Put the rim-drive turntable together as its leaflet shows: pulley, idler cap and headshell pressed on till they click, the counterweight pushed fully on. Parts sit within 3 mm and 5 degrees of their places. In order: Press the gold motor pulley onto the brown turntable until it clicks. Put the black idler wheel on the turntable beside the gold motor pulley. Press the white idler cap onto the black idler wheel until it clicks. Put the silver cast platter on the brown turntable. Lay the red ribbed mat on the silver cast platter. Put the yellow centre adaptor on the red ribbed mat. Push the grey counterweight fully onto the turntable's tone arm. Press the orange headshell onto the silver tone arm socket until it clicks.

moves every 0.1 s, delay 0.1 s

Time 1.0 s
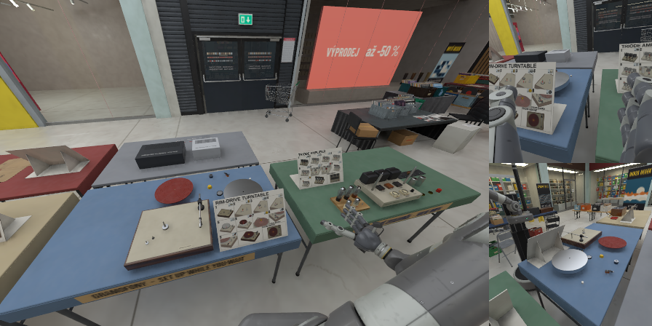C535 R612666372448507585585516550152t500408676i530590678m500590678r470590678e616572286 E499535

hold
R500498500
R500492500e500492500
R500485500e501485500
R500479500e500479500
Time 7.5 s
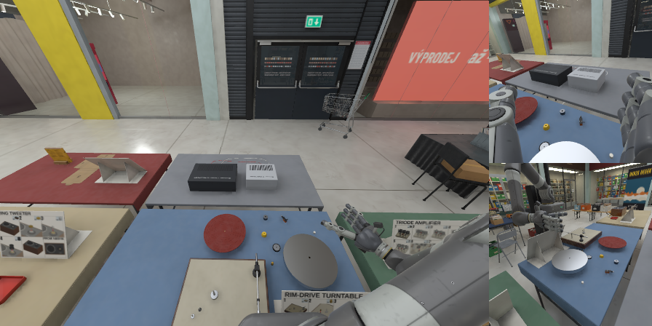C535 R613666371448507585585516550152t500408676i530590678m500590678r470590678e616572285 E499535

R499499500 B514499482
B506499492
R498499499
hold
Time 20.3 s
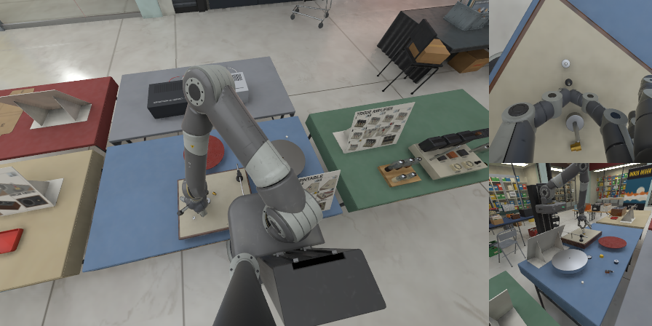C563 R439726293481597488431495572000t500489675i530607671m500505677r470605672e481570334 E490563

hold
Rt500516492m500473485r500499500
Rt500507499i500504497m500482492r500504497
Rt500477508i500510493m500518506r500511493
Rt500440507i500509494m500550508r500518487
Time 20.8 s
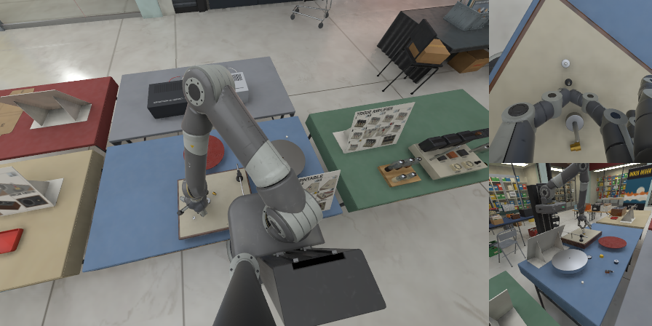C563 R439726293481597488431495572000t500486677i530608670m500506679r470607671e481570334 E490563

Rt500431502i500515488m500570504r500517487
Rt500444496i500510492m500568495r500510492
Rt500464492i500508493r500506494
Rt500481494i500504496m500521494
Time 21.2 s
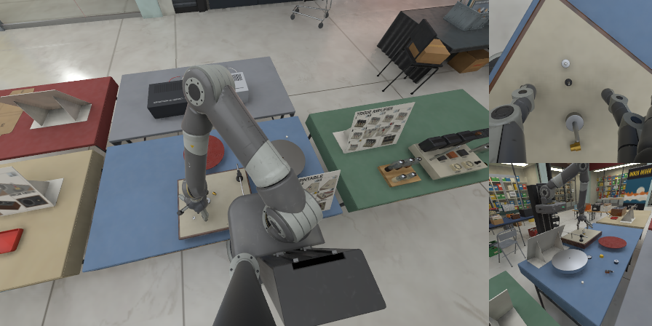C563 R439726293481597488431495572133t500422681i530622660m500578683r470622659e481570334 E490563

Rt500490496i500502498r500502498
R500499500501500500500t500499498m500498499
R501495501502497501500t500509498m500489499
R502491503503492501500
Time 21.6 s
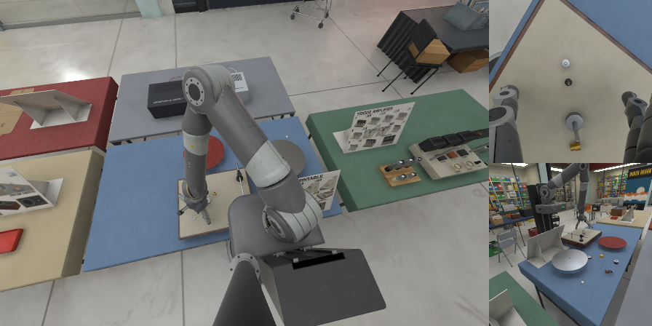C563 R439725293481597489430494572152t500411677i530622660m500587679r470625657e481569333 E490563

R505487507504488501500t500509499m500490499
R506486509505486501500t500508499m500489499
R508487511506485501500t500508500m500488500
R510489510506484501500t500507500m500488500
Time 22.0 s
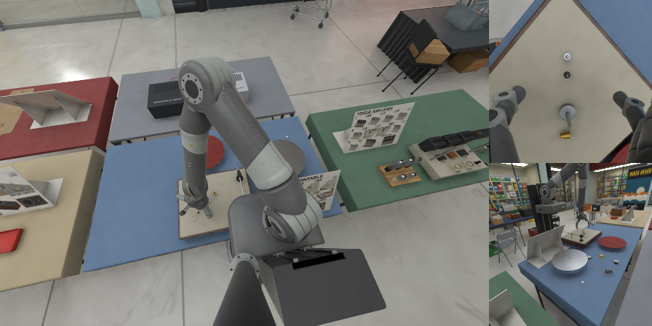C563 R441719297480598492417487554122t500425676i530622659m500570678r470625657e482560327 E490563

R510491511506485501500t500507500m500487501
R510493512506485501500t500507499m500487500
R509494512507485501500t500507499m500488500
R508495511507485501500t500508500m500488500e506494498
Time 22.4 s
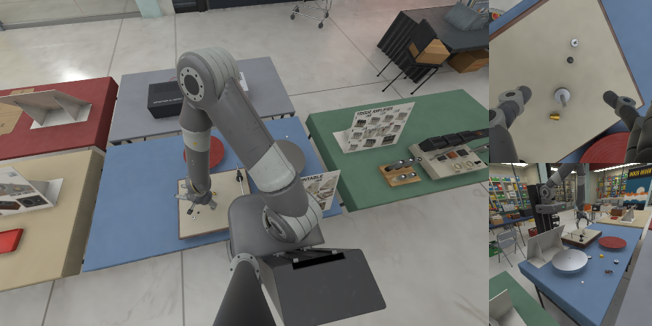C563 R445716302480598496408482534101t500432676i530622659m500556678r470625657e485555324 E490563

R505497509506486501500t500509500m500488494
R502498507505487501500t500510500m500488489
R501498505504490500500t500510500m500487483
R500499503502494500500t500510500m500491488
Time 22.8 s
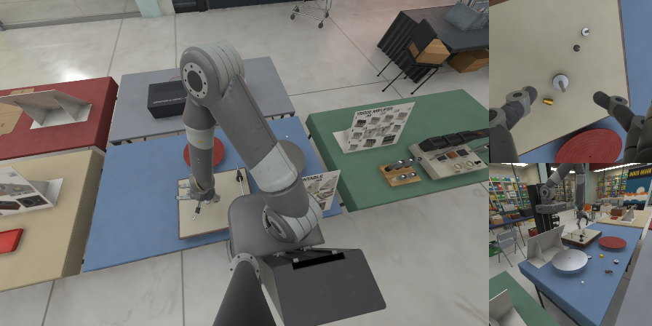C563 R447715305478598500403479512076t500441676i530622659m500540670r470625657e486553323 E490563

R500500501501497500500t500510499m500497493
Rt500512492m500498498
Rt500512487
Rt500512484m500499500
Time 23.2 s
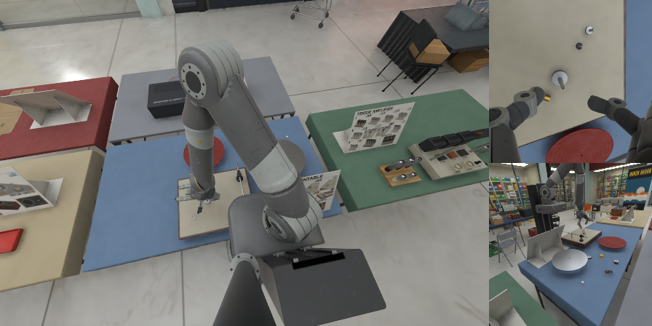C563 R447715306478598501403478508056t500455672i530622659m500533660r470625657e486553323 E490563

Rt500509492i500502498m500497499r500499501
Rt500506502i500499500m500489496r500495504 B498500500
Rt500498502i500503497m500501500r500501500 B489500500
Rt500499496m500503501 B475500500
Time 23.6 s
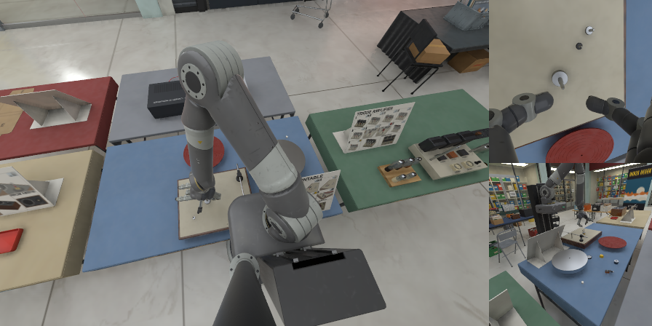C563 R447715305478598501403478508038t500465663i530619662m500527658r470622659e486553321 E490563

Rt500500496i500506495m500504502r500502498 B465500500
Rt500501497i500503497m500502501 B465500500
Rt500501499i500504496 B476500500
Rm500501500
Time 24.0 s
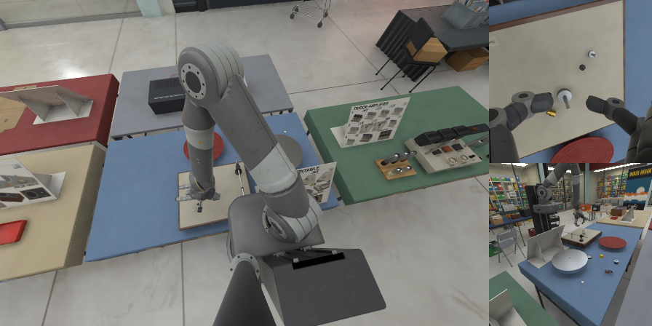C563 R447714306478598501403478508043t500465659i530622660m500531660r470624657e486553324 E490563

hold
hold
hold
hold
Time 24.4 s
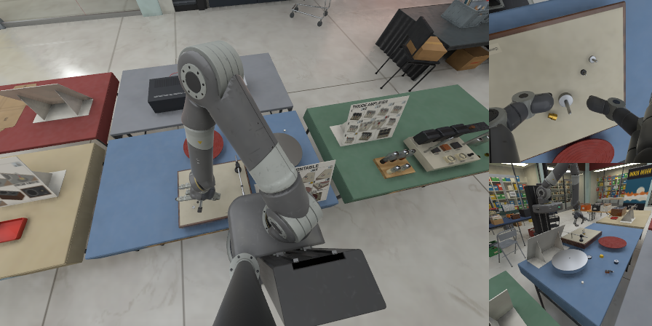C563 R447715306478598501403478508044t500465658i530621660m500532660r470624657e486553323 E490563

hold
hold
hold
hold
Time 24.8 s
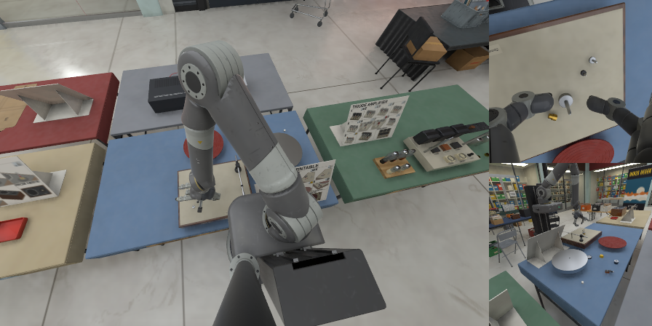C563 R447715306478598501403478508044t500465658i530621660m500532660r470624657e486553323 E490563

R502501503502496500500
R504502507503491501500
R507502509505487501500
R509501511506485501500
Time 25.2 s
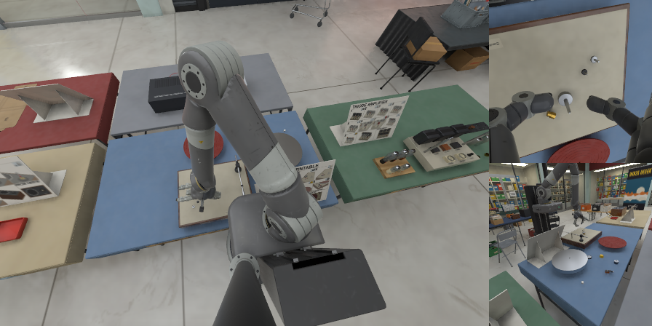C563 R448715308478597502403478498044t500465658i530621660m500532660r470624657e487553324 E490563

R509501511506483502500
R509501511507483502500
R509500510507483501500
R509500509507483501500
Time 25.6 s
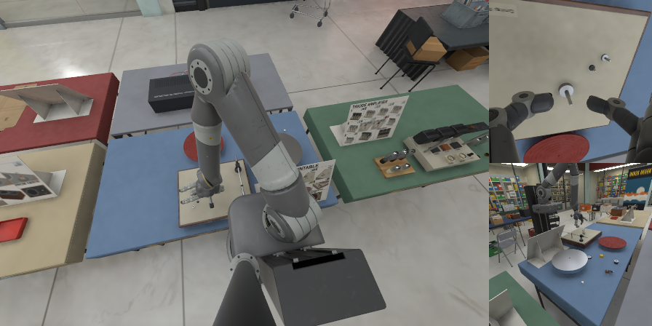C563 R452716312474596506407477471044t500465658i530621660m500532660r470624657e490554327 E490563

R508500510507483502500
R509500510506484502500
R509499510506484501500e510501508
R508500510507483501500
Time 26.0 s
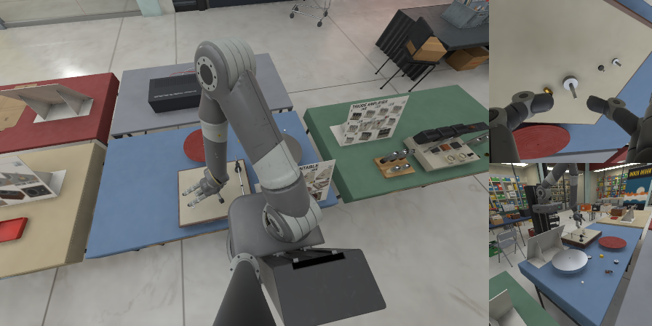C563 R456715317470595508419479446044t500465658i530621660m500532660r470624657e494554331 E490563

R507501510507483502500
R508502510507483502500
R508503510507483502500
R507504510506484501500
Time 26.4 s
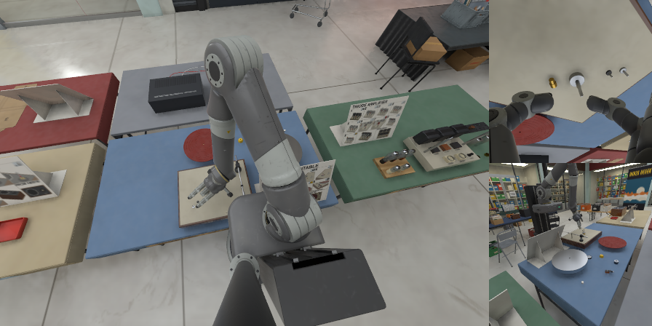C563 R459716321465593509437484424044t500465658i530621660m500532660r470624657e497556334 E490563

R506506511506484501500
R505507512507484502500
R505508512506485502500
R504509511505486501500
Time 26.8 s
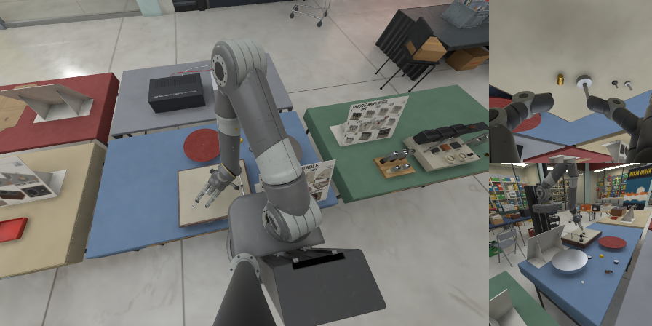C563 R461719326461592509459491409044t500465658i530621660m500532660r470624657e500560339 E490563

R502508509504489501500
R502507507503493501500
R501504504502497500500
R500500501501499500500
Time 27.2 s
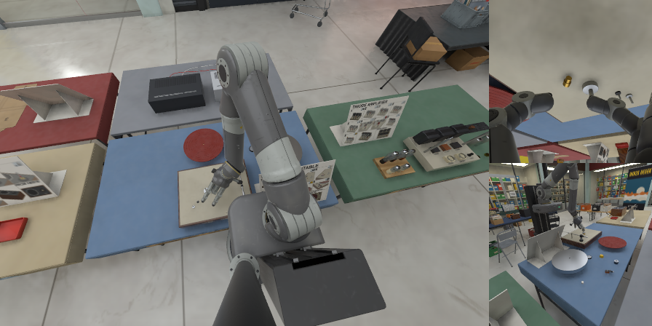C563 R462722330458591508472496404044t500465658i530621660m500532660r470624657e500563341 E490563

hold
hold
R494513502t500506500i500504496m500496500e494514507
R487525504500501500500t500507500m500495500e487527511
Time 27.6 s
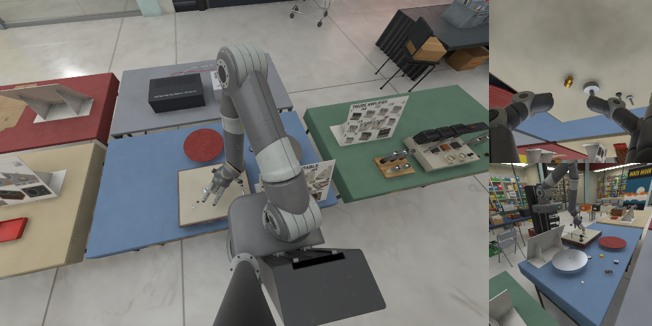C563 R462723330458590509473497404044t500465658i530621660m500532660r470624657e499565343 E490563

R485529504m500495500
R487525504t500504500i500504496m500495500
R492518502t500503500m500495500
R495512501m500496500
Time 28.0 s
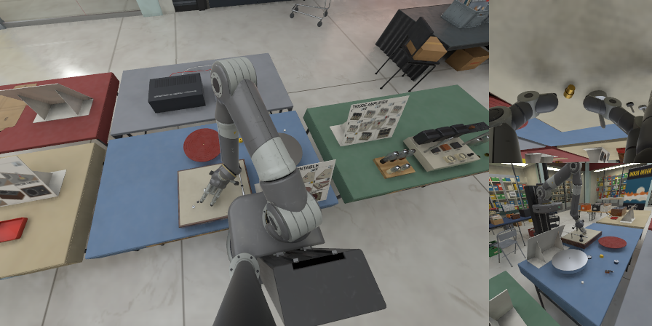C563 R456734332458591509472497404031t500472658i530620661m500526660r470624657e493576346 E490563

R498506501t500503499
R500502500t500502498i500504497m500495498r500499502
Rt500505497i500499500m500489495r500496504
Rt500508496i500495504m500485493r500493506
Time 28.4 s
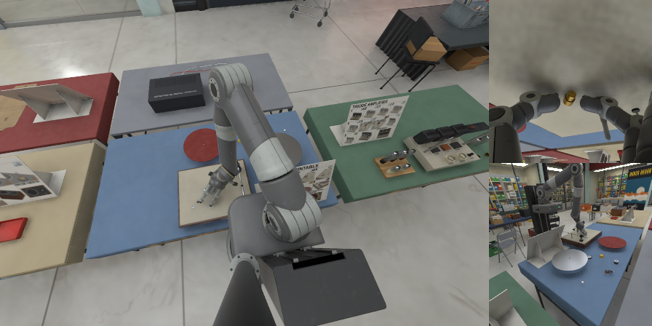C563 R455736332458591509472496404023t500475657i530622660m500521659r470624657e492578347 E490563

Rt500502501i500503497m500499502r500501499
Rt500502502m500500504
Rt500501503m500501505
Rt500504501m500497502
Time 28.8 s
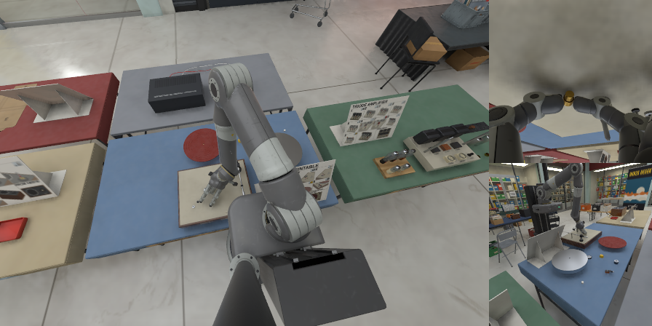C563 R455737332458591509472496404013t500479657i530623658m500515659r470623658e492578346 E490563

Rt500505500m500496500
Rt500506500m500495500
Rt500501499m500499499
Rt500502498i500498502m500495497r500498502
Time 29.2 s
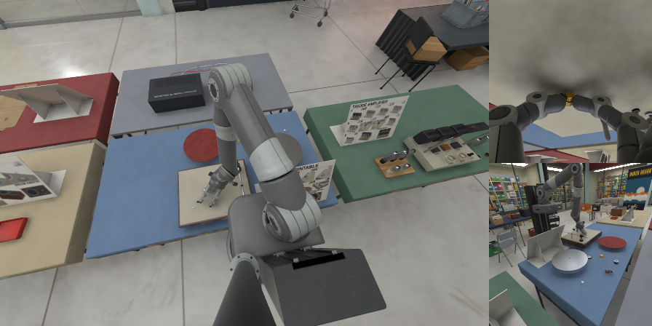C563 R455736332458590509472497404007t500482659i530624657m500513661r470624657e492577346 E490563

Rt500503497i500493506m500492495r500493506
Rt500505497i500493506m500492495
Rt500505497i500492506r500492506
Ri500492506m500492496r500492506
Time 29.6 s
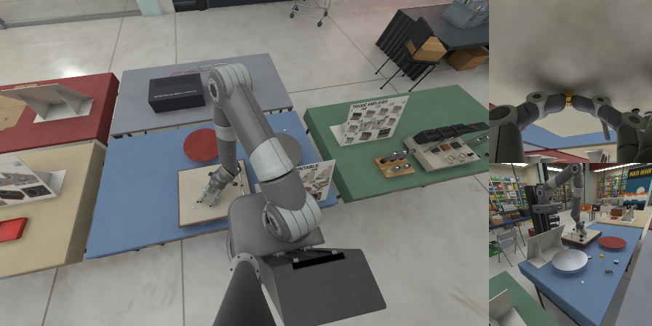C563 R455736332458591509472496404007t500482658i530621660m500512660r470618662e492578347 E490563

Rt500506497i500492506r500492506
Ri500492506r500492505
Rr500492505
R500500501i500492506r500492505
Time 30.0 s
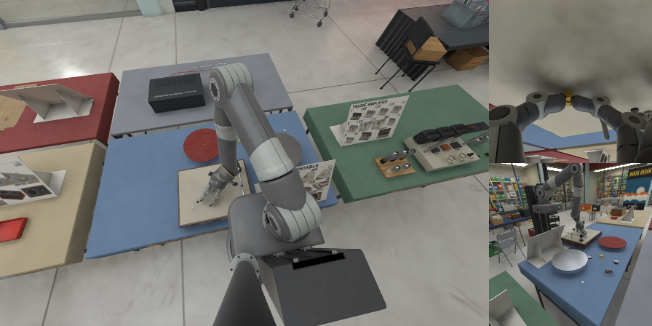C563 R455736332458591508472496404007t500482658i530618663m500512660r470608669e493577347 E490563

R501497501r500492505
R503493500
R507487499i500492505
R510481497i500492505
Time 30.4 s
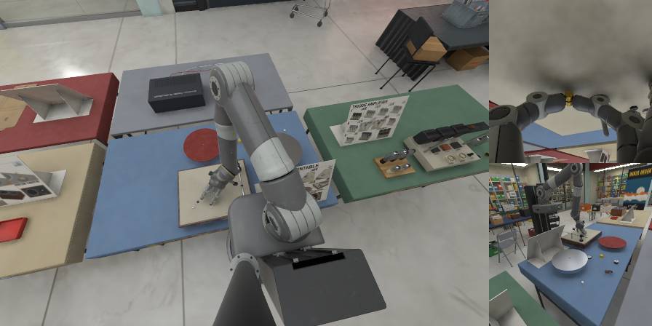C563 R456734332458591508472496404007t500482658i530611668m500512660r470600674e494574345 E490563

R511478497i500492505
R509481497i500492505
R505489498i500493504
hold
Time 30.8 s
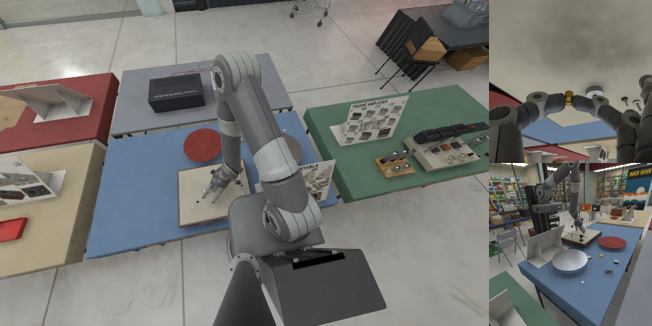C563 R460726331458590509472497404007t500482658i530602673m500512660r470599675e497566343 E490563

hold
hold
R497498501497503499500
R494496502493507499500
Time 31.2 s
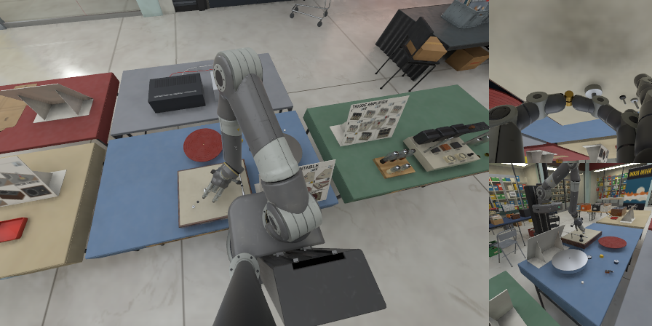C563 R460725330459591509471496404007t500482658i530599675m500512660r470599675e498566342 E490563

R491495504491510499500
R490494505489513499500
R489494504488514499500
R489494503487513499500
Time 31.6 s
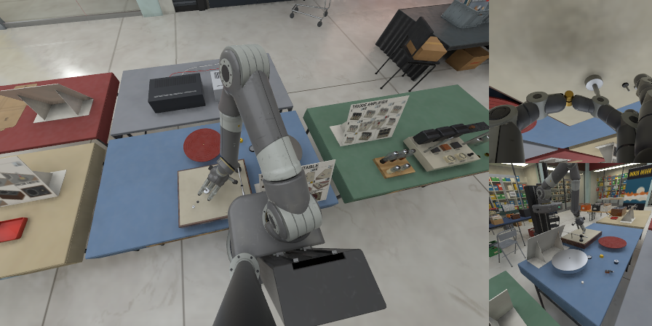C563 R456723332461592502455483412007t500482658i530599675m500512660r470599675e504564344 E490563

R489494504487513499500
R490495504487514499500
R490495503488514499500
R490495504488513499500
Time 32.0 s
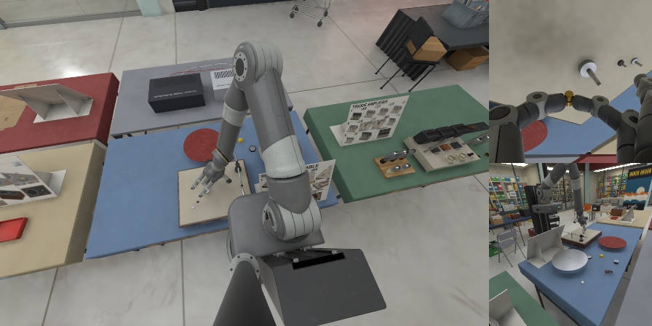C563 R451721333463592492438469428007t500482658i530599675m500512660r470599675e512565347 E490563

R490495504488513499500
R490496504487514499500
R491496503487514499500
R491496503488513499500
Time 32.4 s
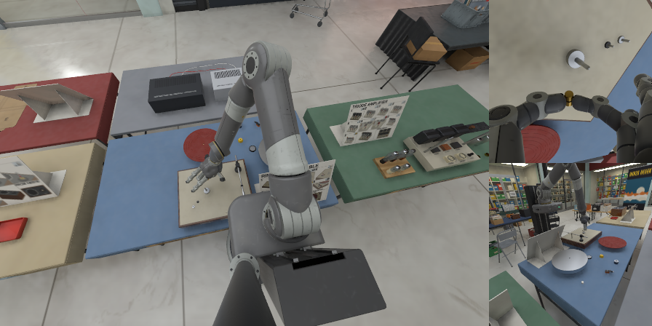C563 R447719335462591483424459450007t500482658i530599675m500512660r470599675e518568351 E490563

R491496503488513500500
R491497503488514500500
R492498504488514499500
R492498504487513499500
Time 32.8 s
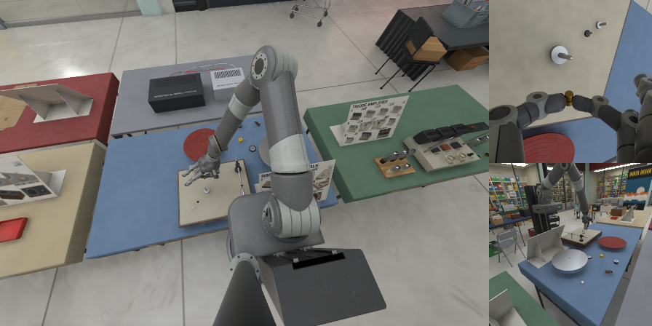C563 R443717336459588475415453476007t500482658i530599675m500512660r470599675e522572354 E490563

R491498503487513499500e505510506
R491499503488514499500
R491500503488514499500
R492500503488513499500
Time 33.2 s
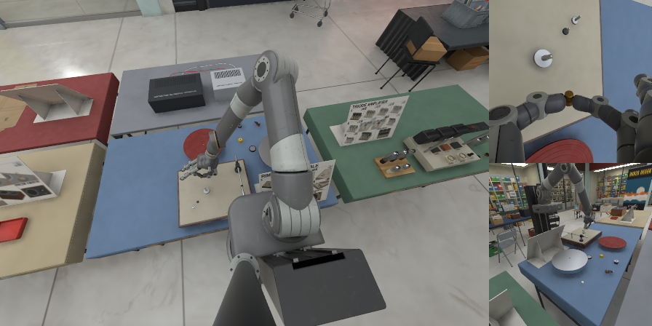C563 R439716337455583468412453503007t500482658i530599675m500512660r470599675e524577357 E490563

R492501504488513499500
R492502503488514499500
R491503503488514499500
R491503503488514500500
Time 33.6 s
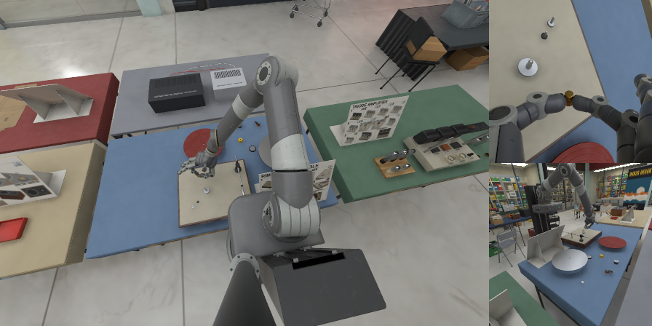C563 R435717338449578463414458530007t500482658i530599675m500512660r470599675e526583359 E490563

R492504503488514500500
R492505502488514499500
R490506503488513499500
R490507503488513499500
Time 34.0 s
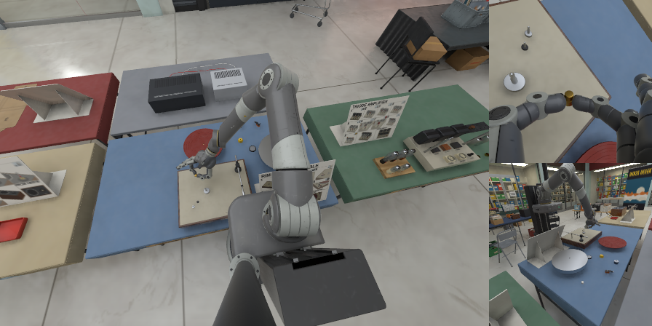C563 R431719340442571461423467554007t500482658i530599675m500512660r470599675e528591362 E490563

R491509503488514499500
R491510502488514499500
R490511503488514499500
R490513503488514499500
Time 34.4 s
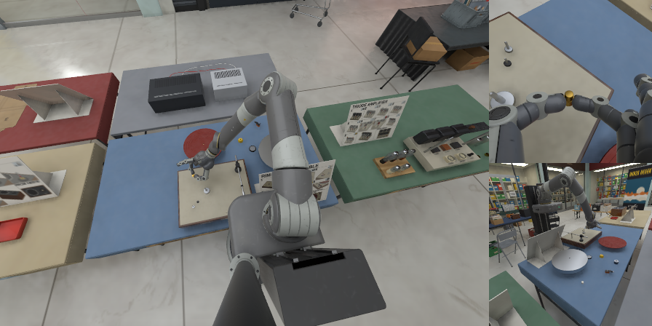C563 R426723341435565460436481574007t500482658i530599675m500512660r470599675e530600364 E490563

R491513503490513500500
R492512502491511500500
R494510502493509500500
R495510501495506500500
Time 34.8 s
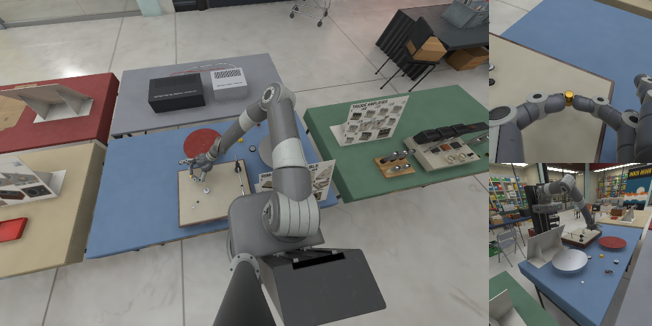C563 R422729342428559463452496587007t500482658i530599675m500512660r470599675e533610366 E490563

R497513501497504500500
R500516500
R501514499
R500510500
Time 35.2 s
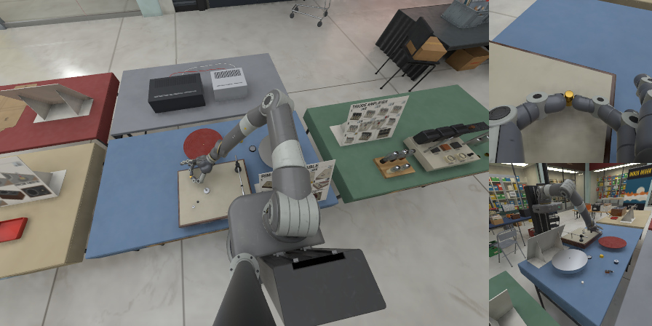C563 R421734342427558464455498589007t500482658i530599675m500512660r470599675e533617366 E490563

R500505500
hold
hold
Rt500503498i500499500m500496498
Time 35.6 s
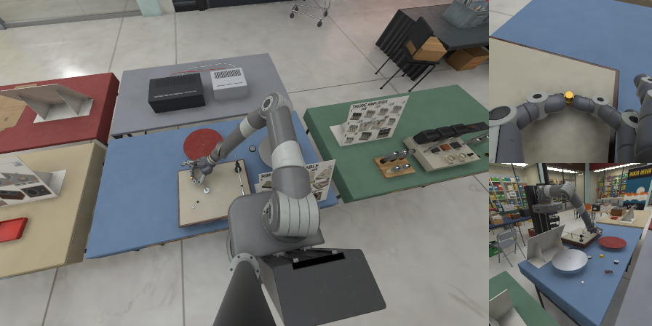C563 R421736342427558464455498589007t500482658i530599675m500512660r470599675e533618366 E490563

Rt500500499i500501500m500499500
Rt500498500i500501500m500502500
R500500500t500497500m500503500
Rt500495500i500501499m500506500r500502499
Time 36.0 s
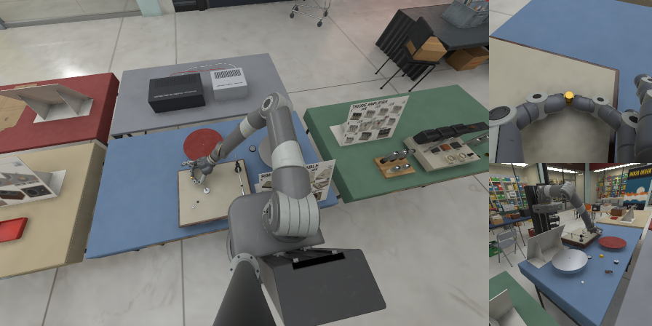C563 R421736342427558464455498589009t500481658i530599675m500513660r470599675e533618366 E490563

Rt500488501i500512493m500513500r500513492
Rt500488500i500518488m500515500r500519488
Ri500518488r500518487
Ri500510492r500512491
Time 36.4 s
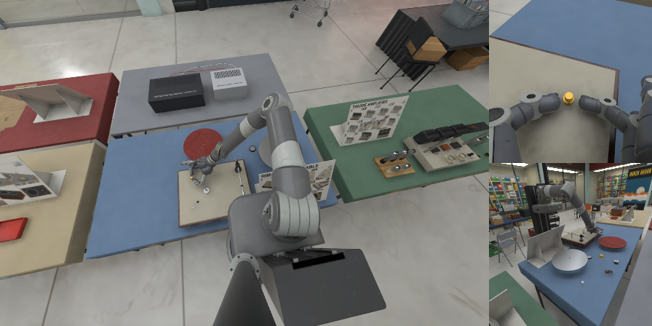C563 R421736343427558464455498589032t500471658i530612667m500526660r470614666e533618366 E490563

Ri500508493r500508493
R502495501i500505496
R506487503i500505496r500502498
R510479505r500504496
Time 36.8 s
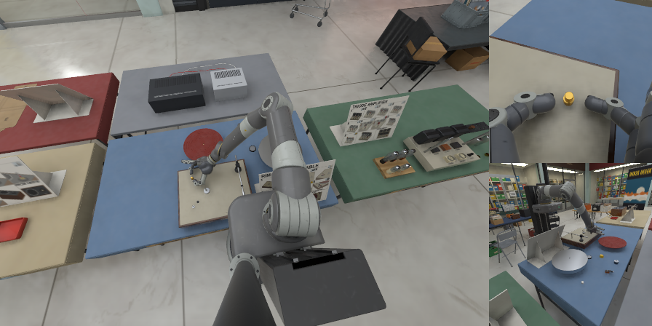C563 R422735343427558464455498589039t500467658i530618663m500530660r470621660e534616366 E490563

R512473506i500505496
R510478505i500504496
R505490502t500501500r500505496
R501498500i500504497
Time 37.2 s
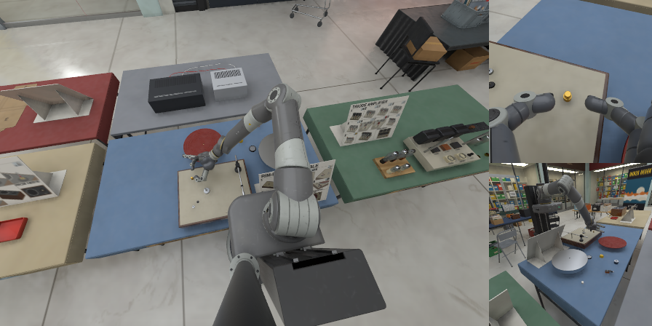C563 R426725345427559465455498589040t500467658i530622660m500530660r470621660e538607366 E490563

Ri500503497r500503497
Ri500503497
Rt500498502m500503502
Rt500486512m500515512
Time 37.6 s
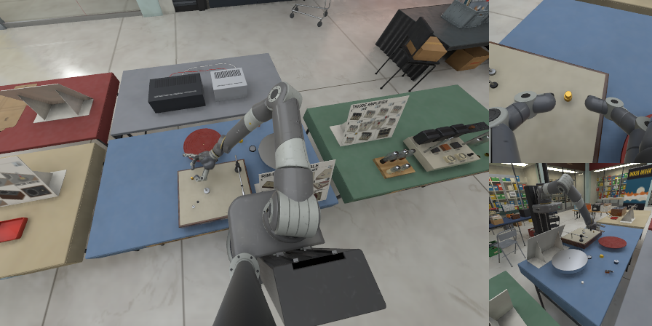C563 R426725345427558464455498589039t500468658i530624657m500530661r470625657e538607365 E490563

Rt500464520m500537519
Rt500453517m500546515
Rt500455506m500539506
hold
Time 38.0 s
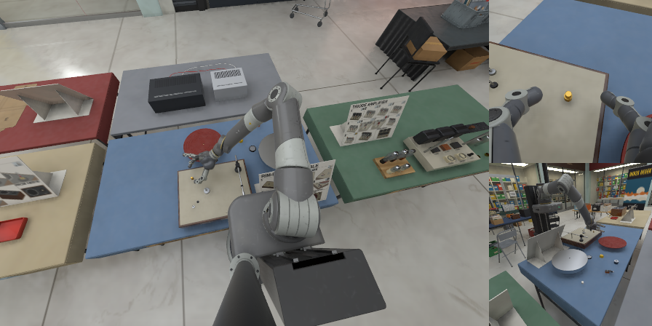C563 R426725345427558464455498589120t500429679i530624657m500572680r470625657e538607365 E490563

Rt500485497m500513498
hold
hold
R501497499502502496500t500507500m500491500
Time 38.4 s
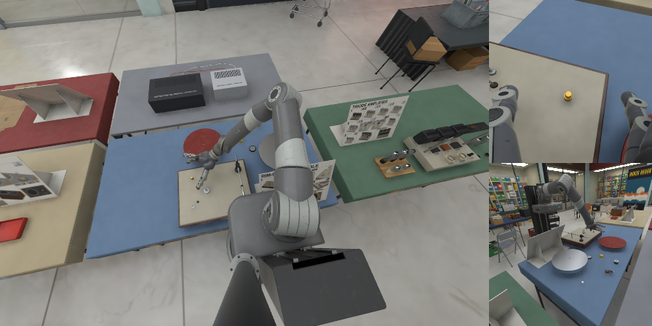C563 R426725345427558464455498589152t500408676i530624657m500590678r470625657e538607365 E490563

R502493499503505493500t500511500m500488500
R504488498505507490500t500511499m500489499
R506485498506509487500t500509499m500490499
R506484498506509486500t500507499m500489499
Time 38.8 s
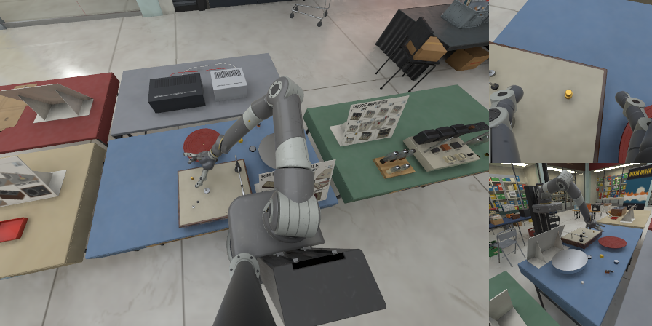C563 R428722345432569474462498593135t500419676i530624657m500577678r470625657e536595363 E490563

R504487498507509486500t500507500m500488500
R502493498507509487500t500507500m500487500
R500498497505508488500t500507500m500487501
R497502498504506491500t500508499m500487500
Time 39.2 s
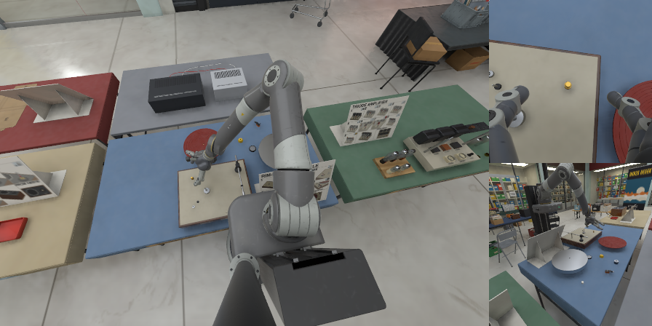C563 R430718344445583490475496597112t500428676i530624657m500562678r470625657e527582359 E490563

R495505498503504493500t500508499m500488500e481494496
R498504498502502496500t500509500m500488500e488498498
Rt500509500m500488500e494498498
Rt500510500m500488500
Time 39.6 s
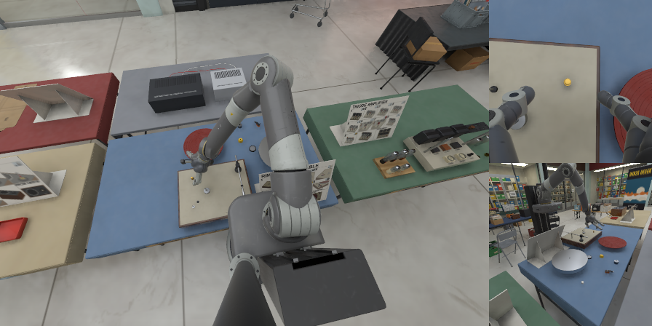C563 R429719344451587495480494598088t500437676i530624657m500548678r470625657e521580358 E490563

Rt500510500m500495500
Rt500510500m500495500
Rt500511500
Rt500512500m500497500
